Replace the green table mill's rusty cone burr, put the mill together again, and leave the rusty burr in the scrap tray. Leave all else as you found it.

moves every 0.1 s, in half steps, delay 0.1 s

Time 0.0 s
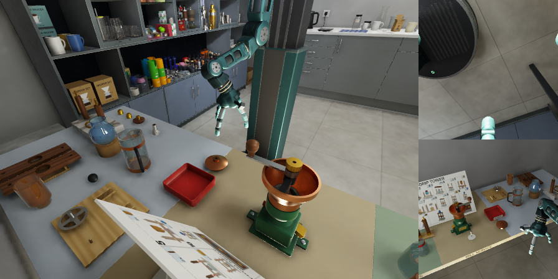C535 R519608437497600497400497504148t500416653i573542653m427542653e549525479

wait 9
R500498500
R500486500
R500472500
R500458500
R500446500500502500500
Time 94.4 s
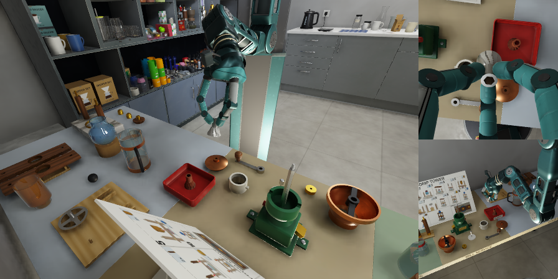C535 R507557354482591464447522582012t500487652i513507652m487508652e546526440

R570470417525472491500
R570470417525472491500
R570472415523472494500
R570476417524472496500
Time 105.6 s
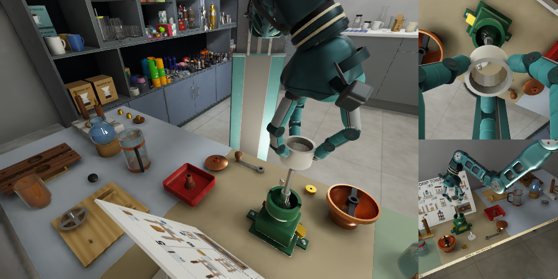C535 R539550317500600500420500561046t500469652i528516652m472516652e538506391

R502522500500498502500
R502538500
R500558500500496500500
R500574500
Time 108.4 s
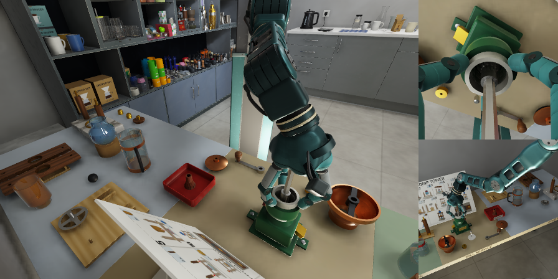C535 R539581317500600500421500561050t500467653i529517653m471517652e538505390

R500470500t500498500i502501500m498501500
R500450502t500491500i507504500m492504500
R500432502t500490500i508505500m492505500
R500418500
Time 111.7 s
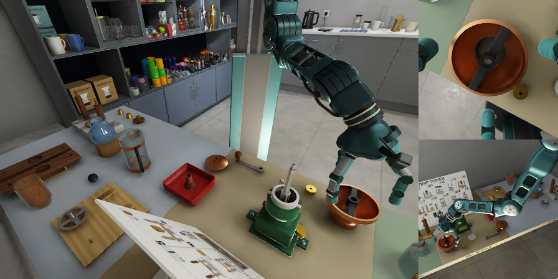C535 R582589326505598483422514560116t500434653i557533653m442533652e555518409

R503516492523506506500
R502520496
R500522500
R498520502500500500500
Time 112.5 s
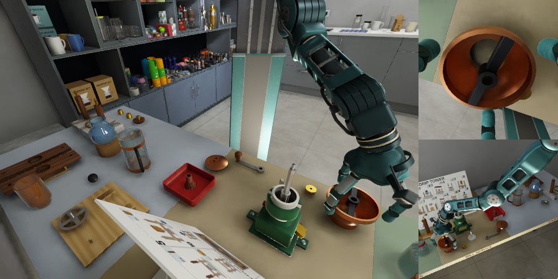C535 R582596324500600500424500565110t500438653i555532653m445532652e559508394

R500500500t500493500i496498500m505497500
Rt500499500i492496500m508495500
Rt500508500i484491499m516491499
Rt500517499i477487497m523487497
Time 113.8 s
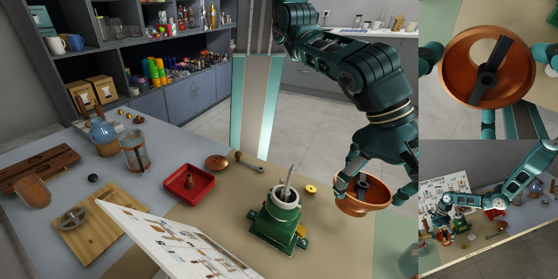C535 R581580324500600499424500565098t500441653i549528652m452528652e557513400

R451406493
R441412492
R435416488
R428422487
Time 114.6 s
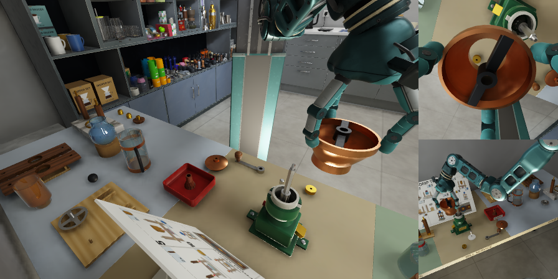C535 R554544320500600499424501565098t500441653i549528652m452528652e545509394

R433474489
R455502494
R478522498
R494522499
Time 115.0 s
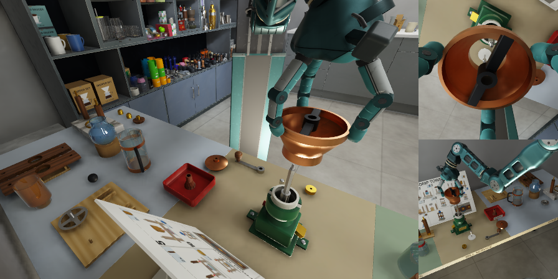C535 R540539318500600500424500565098t500441653i549528652m452528652e538505390

R500510500
hold
R500500500
R500500500
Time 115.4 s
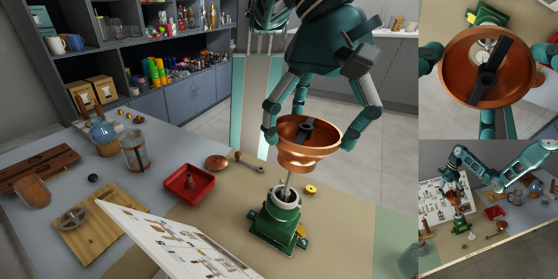C535 R539542318500600500424500565098t500441653i549528652m452528652e538506391

hold
hold
R500502502i478489497m522489497
R498510504i478489497m522489497
R498528504i478489497m522489497
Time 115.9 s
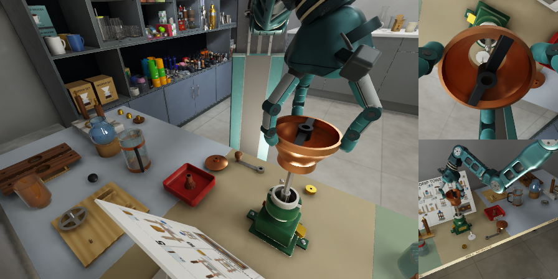C535 R539543318500600500424500565098t500441653i549528652m452528652e538506391

R500546502i478489497m522489497
R500570500i478489497m522489497
R500586500i478489497m522489497
R500582500i478489497m522489497
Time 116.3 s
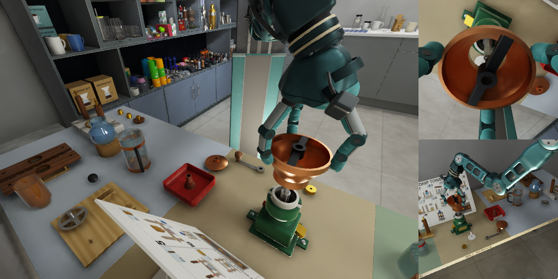C535 R539555318500600500424500565098t500441653i549528652m452528652e539508393

R500562500i478489497m522489497
R500540500i478489497m522489497
R500524500i478489497m522489497
R500512500i478489497m522489497
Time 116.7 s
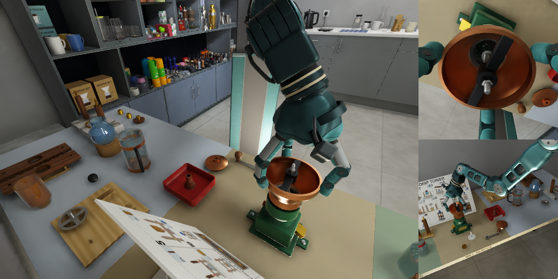C535 R539568318500600500424500565098t500441653i549528652m452528652e539509394

Ri477489497m522489497
Ri477489497m522489497
Ri477489497m522489497
Rt500511500i483492499m517492499
Rt500504500i494497500m506497500
R500500500t500499500i501500500m499500500
Rt500499500i501501500m499501500
R500494500t500498500i501501500m498501500
R500466500t500498500i502501500m498501500
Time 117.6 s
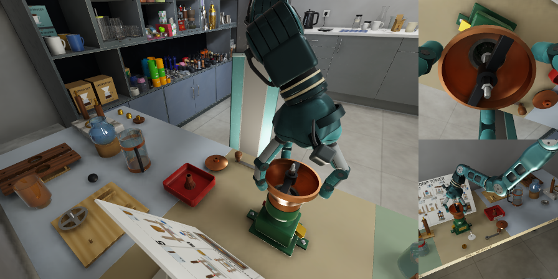C535 R539568318500600500424500565102t500439653i551529652m450529652e539509394

R500438504498498500500t500498500
R500436518490498501500t500497500i504502500m495503500
R500454538482498502500t500505500i498499500m501499500
R503482568474498503500t500508500i493496500m507496500
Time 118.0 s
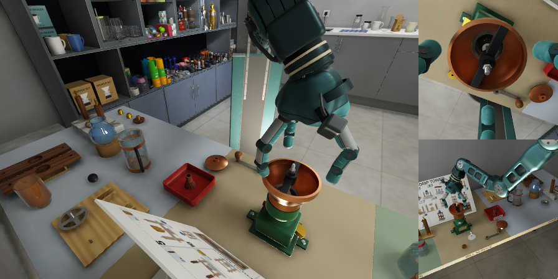C535 R539558319500600496424502565106t500437653i553531652m448530652e539510397

R503508592468496503500t500505500i498499500m502499500
R504528604464496504500t500504500i496498500m504498500
R504542604462496506500t500504500i494496500m506497500
R504554598464498506500t500508500i490494500m510494500
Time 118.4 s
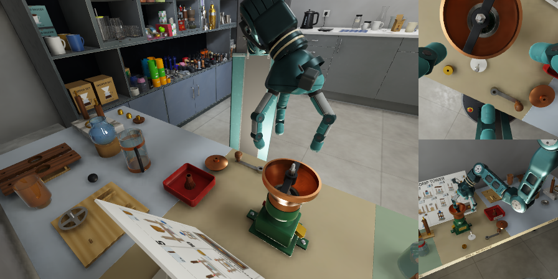C535 R539558336498596474422515561097t500443653i549529653m451528653e543523423

R505564590468498505500t500508500i490494500m510494500
R503576576472498505500t500510500i490494500m510494500
R502586566478498506500t500511500i490494500m505497500
R502588558488496505500t500512500i490494500m508496500
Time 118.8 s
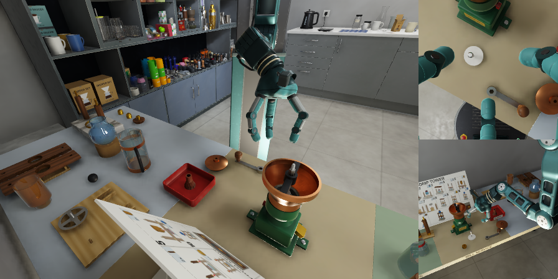C535 R540571355495587451420526554074t500452653i539522653m462522653e553525454

R501582552494496505500t500512500i495497500
R500562538t500513500i493496500m510494500
R501542526502498502500t500506500m509495500
R501522514t500506500m505497500
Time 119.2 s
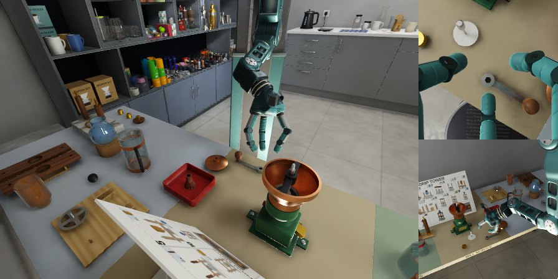C535 R540588366494584446419527551051t500468653i530517653m470517653e558524462

Rt500501500
Rt500506498i494497498m505497498
Rt500501500i498499500m502499500
Rt500504499i495497499m505497499
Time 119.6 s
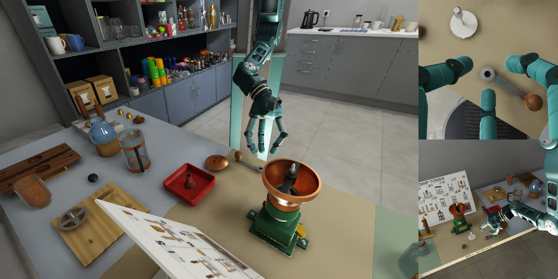C535 R540591368494584447418526551040t500473652i525514652m476514652e559524462

Rt500508497i490494496m510494496
R500502498504500500500t500499500i500500501m499500500
R498506498514500499500
R500512498524500498500
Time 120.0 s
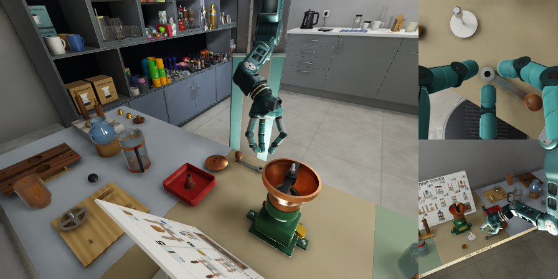C535 R540591367494585447418526551024t500479650i517510650m483510650e558524462

R500518496530502495500
R499524494534502495500i501501500
R499530494536500494500
R501534494538500496500
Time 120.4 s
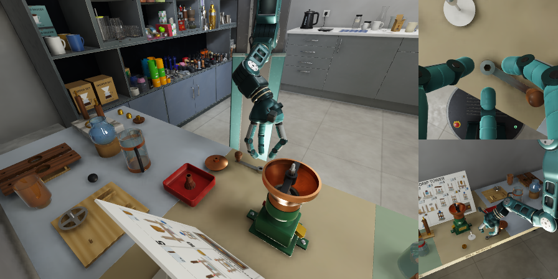C535 R540595367496594466419517556036t500474652i523513653m477513652e554525455

R501534494536502496500
R500532496532502497500
R500528496528500495500
R500524498518500496500
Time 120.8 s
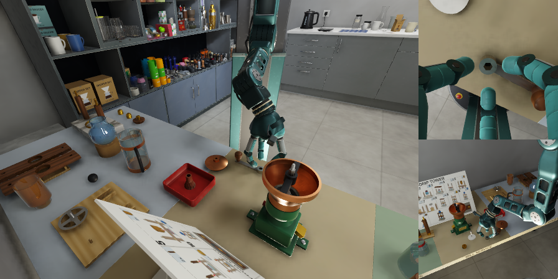C535 R540602367499600492420504560036t500474652i523513653m477513652e548526442

R500526500508500499500
R500524502
R500516500
R500508498t500504501i495497500m503498501
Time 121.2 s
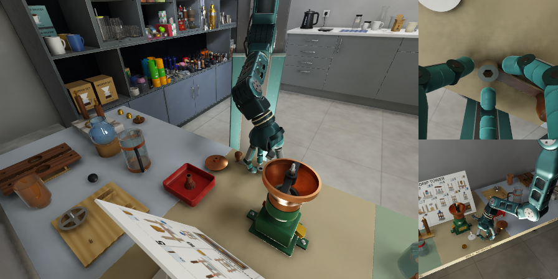C535 R540608367500600501420500560036t500474652i523513653m477513652e546525435

R500506498
Rt500505500m504498500
Rt500506500i495497500m505497500
Rt500506500i495497500m505497500
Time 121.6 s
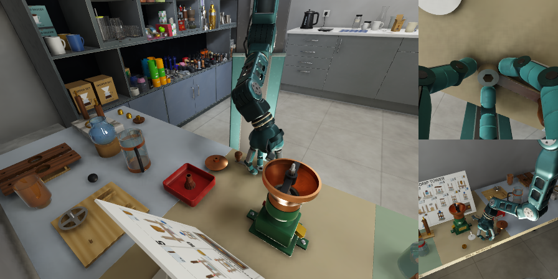C535 R540609367500600500420500560029t500477653i519511653m480512653e546525434

Rt500505500i495497500
Rt500501500i498499500m501500500
Rt500510495i487493493m513493493
Rt500520489i476486484m525486484
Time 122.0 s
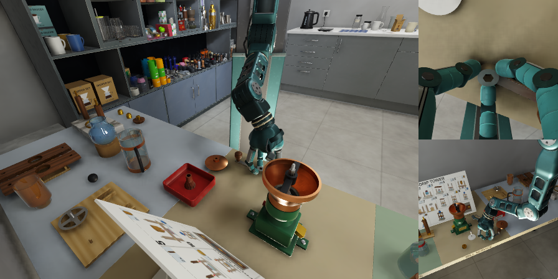C535 R540609367500600500420500560021t500482653i516509653m482510653e546525434

Rt500527484i468482475m532481476
Rt500525485
R500494502i470483477
R500480502
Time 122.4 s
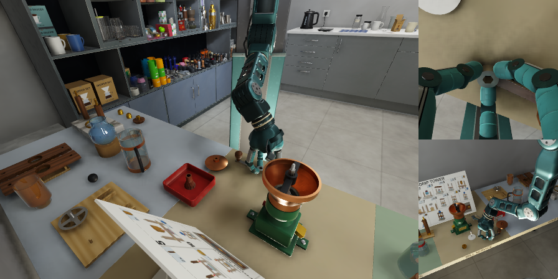C535 R540609367500600500420500560017t500484652i513508651m484509652e546525434

R500458498
R499434494
R499416488
R500406478
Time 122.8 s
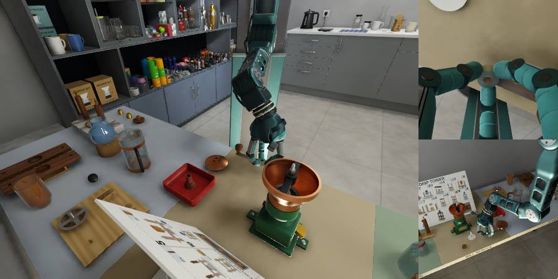C535 R540598366500600500420500560017t500484651i513508651m483510652e547526437

R499406466
R498408454
R499414446502498500500
R500418436
